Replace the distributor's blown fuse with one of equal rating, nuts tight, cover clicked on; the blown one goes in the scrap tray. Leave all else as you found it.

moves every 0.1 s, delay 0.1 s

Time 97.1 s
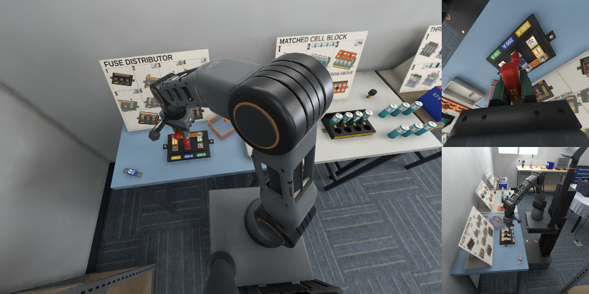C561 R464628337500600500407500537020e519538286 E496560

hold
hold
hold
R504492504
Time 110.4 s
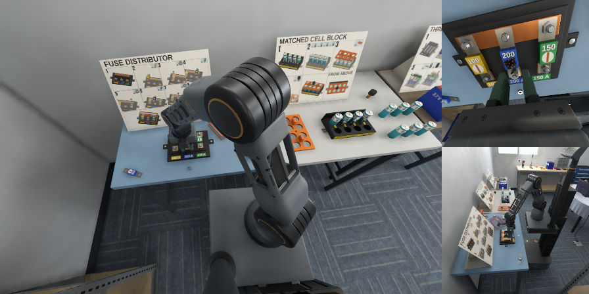C561 R464652336500600500599500514026e510544293 E496560

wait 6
R500500500500500500474
hold
hold
hold
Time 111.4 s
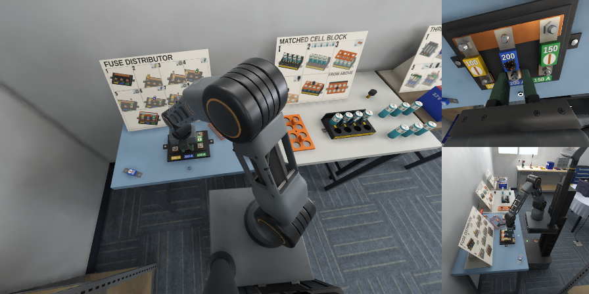C561 R464653336500600500599500514026e510545294 E496560

hold
hold
hold
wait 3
R501492499
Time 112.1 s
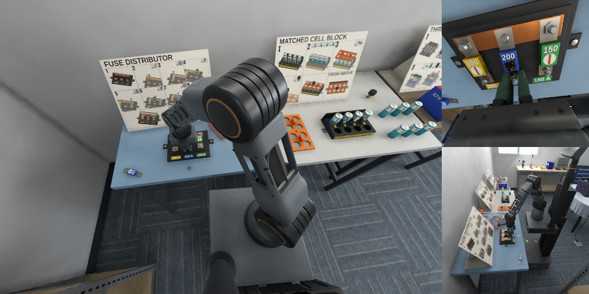C561 R464653336500600500599500514012e510545294 E496560

R503485497
R511485488
R519492479
R524505472
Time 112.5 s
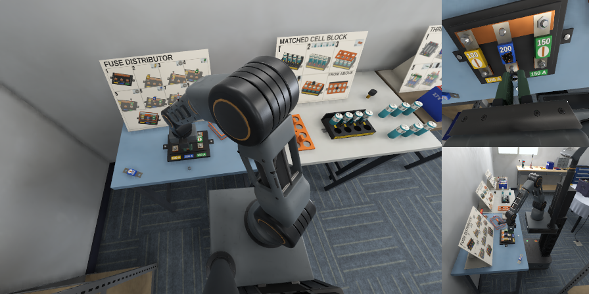C561 R467649333500600500599500514012e513542291 E496560

R526518469
R522525475
R516526483
R509521491
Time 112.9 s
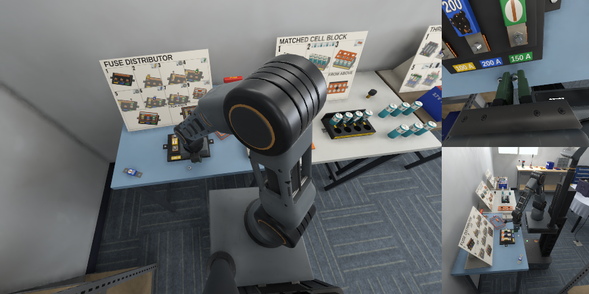C561 R478656321500600501599500514012e516540287 E496560

R503513497
R500507500
hold
hold
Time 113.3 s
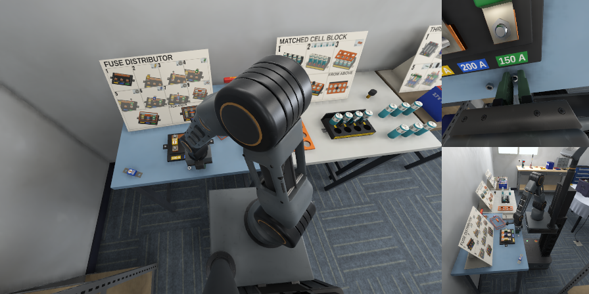C561 R479661319500600500599500514012e515541288 E496560

R500500500500500500514
hold
hold
hold
hold
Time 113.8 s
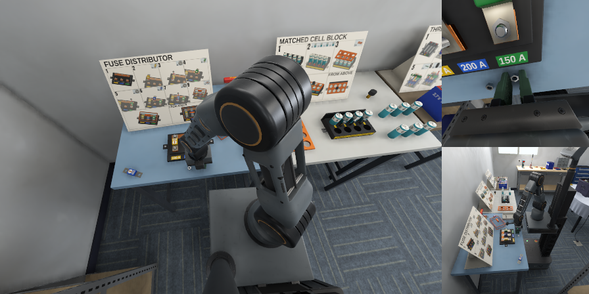C561 R479661319500600500599499515021e515541288 E496560

hold
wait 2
R498493502500500501512
R496485506
R492478514
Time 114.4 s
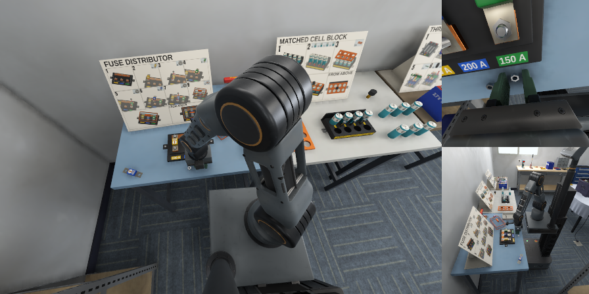C561 R479659320500600500599500515026e516540287 E496560

R486475524
R480477533
R477483538
R476492539
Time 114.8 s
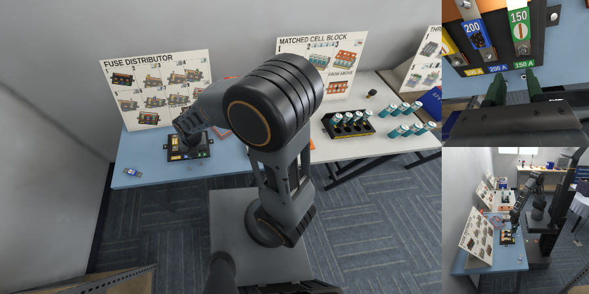C561 R473650329500600500599500515038e517540288 E496560

R478501536
R485509525
R492513513
R497512505
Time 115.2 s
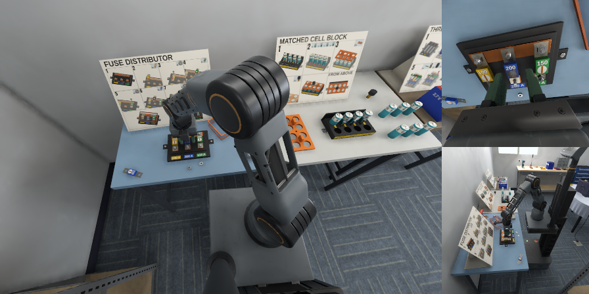C561 R463651344500600500599500514038e509547298 E496560

R499510501500500500500
hold
hold
hold
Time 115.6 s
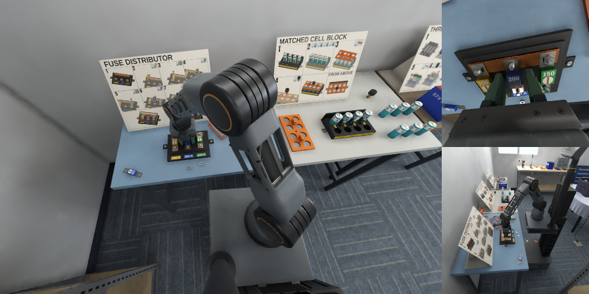C561 R463654345500600500599500514038e508549299 E496560

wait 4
R500500500500500500462
hold
hold
hold
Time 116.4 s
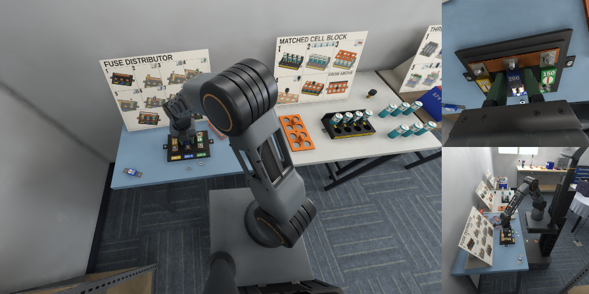C561 R463654345500600500599500514029e508549299 E496560

hold
hold
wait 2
R501490500
R503481500
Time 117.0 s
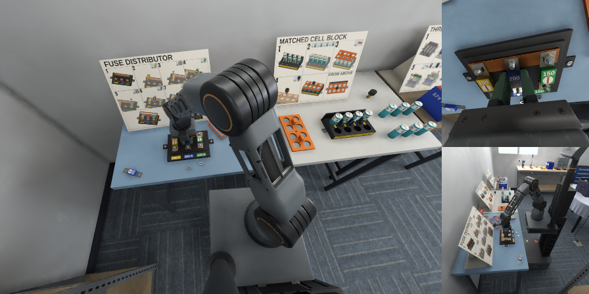C561 R463654345500600500599500514022e509548299 E496560

R512480500
R523484500
R535489500500501500500
R545493500
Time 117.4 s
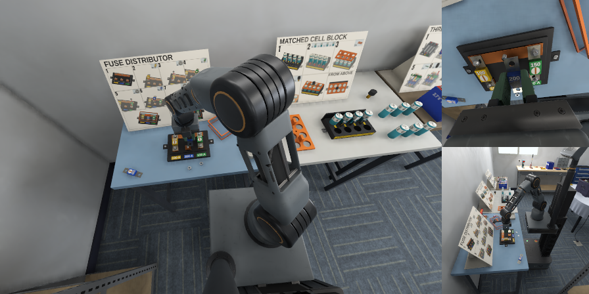C561 R470646345500600500599500514022e516543295 E496560

R550497500
R551499500
R551501500
R551502499
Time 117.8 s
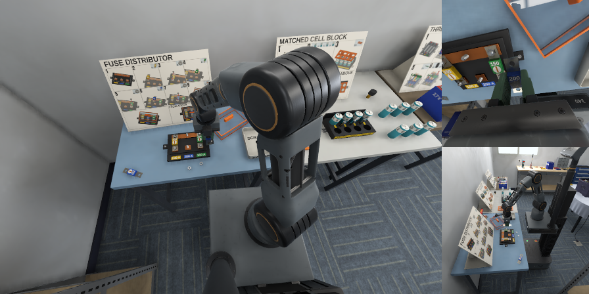C561 R489644345499600500599501514022e524539291 E496560

R550502500
R550503500500501500500
R551504500
R551504500
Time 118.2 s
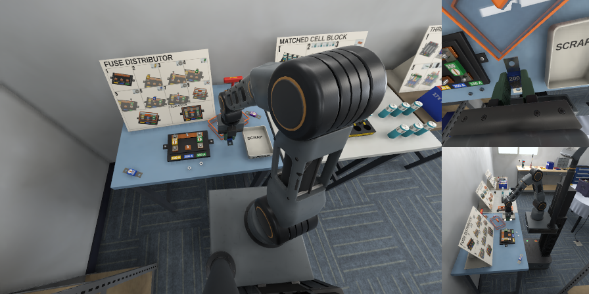C561 R511645346499600500599501513022e533537288 E496560

R549505500
R545505500
R536506500
R524505501
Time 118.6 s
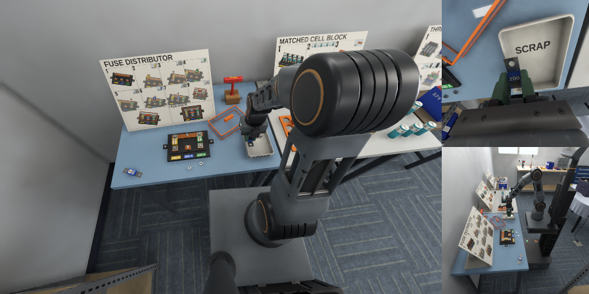C561 R532648346499600500599501513022e539536288 E496560

R512503501
R504501501
hold
hold
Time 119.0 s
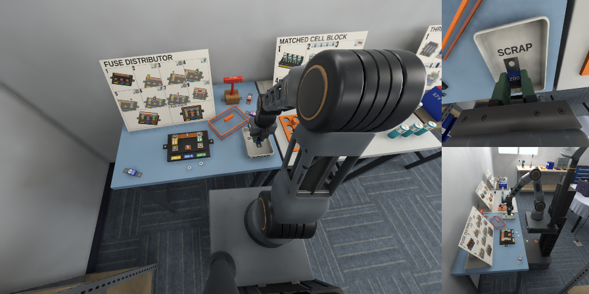C561 R539649346500600500599500513022e541536289 E496560

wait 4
R500508500500499500500
R500517500500498500500
R500520500
R500519499
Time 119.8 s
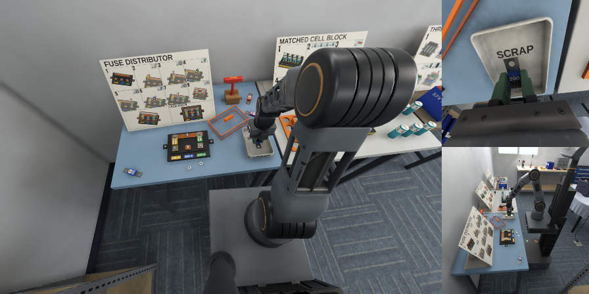C561 R539654346500600500599500515022e541538294 E496560

R500515499
R500510500
R500505500
hold
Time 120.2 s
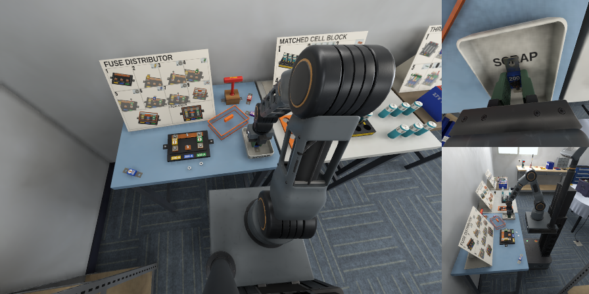C561 R539660346500600500599500514022e541540298 E496560

hold
R500501500500500500516
hold
hold
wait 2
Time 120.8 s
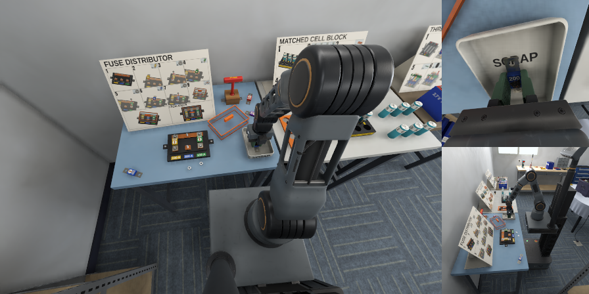C561 R539660346500600500599500515023e540540298 E496560

hold
hold
hold
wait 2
R500489500500500500503
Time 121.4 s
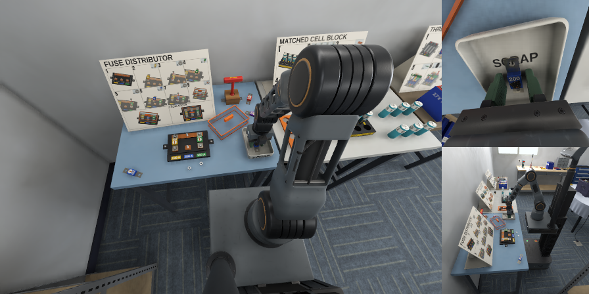C561 R539660346500600500599500515038e540540298 E496560

R499477500
R495475498500499500500
R488479497500498500500
R473485494500495500500
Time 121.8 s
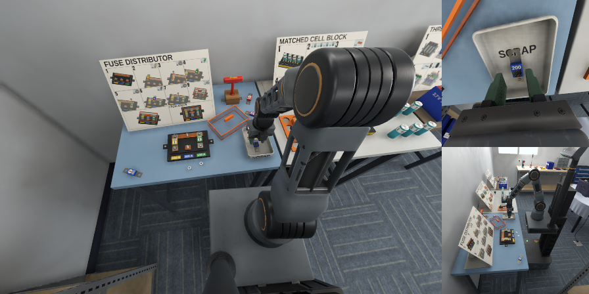C561 R537651346500600500599500515038e540537292 E496560

R460490490500491500500
R453494488500488500500
R450497487500487500500
R448498487500486501500
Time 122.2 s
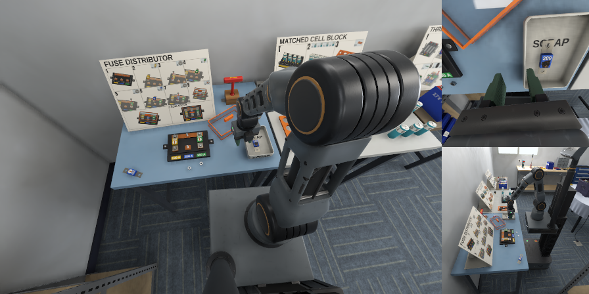C561 R520647341501600500596499529041e536535285 E496560

R448499487499486501500
R448500487499486500500
R448501487500486500500
R448501487500486501500
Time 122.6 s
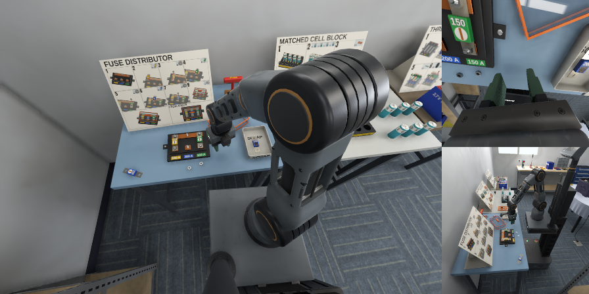C561 R494647334501600500586499551041e528536285 E496560

R448501488500486501500
R448501488500486501500
R449502487500487501500
R448502487500487501500
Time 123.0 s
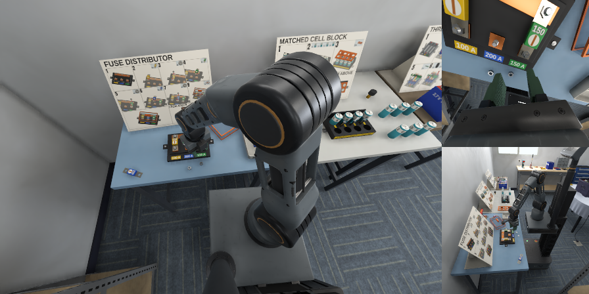C561 R472647328500600501574499567041e518539286 E496560

R448502488499486501500
R448503488499486500500
R448503487500486500500
R448503487500486501500
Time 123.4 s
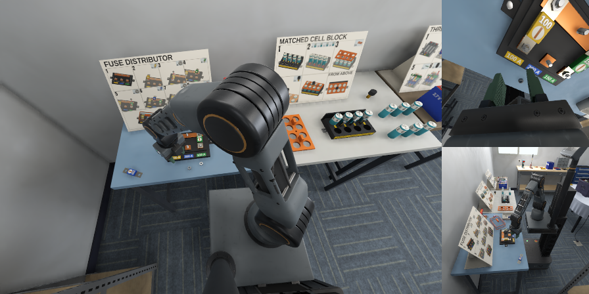C561 R452648322501600500561499580041e509543287 E496560

R448503488500486501500
R448503488500486501500
R448503487500487501500
R449504487500487501500
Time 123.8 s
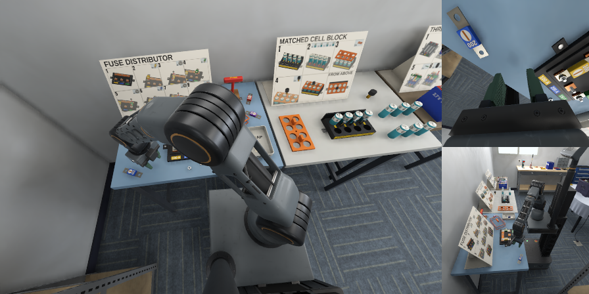C561 R430649316500600500543500591041e496551287 E496560

R453505489500489500500
R462505491500492500500
R474505494
R487503497500499501500
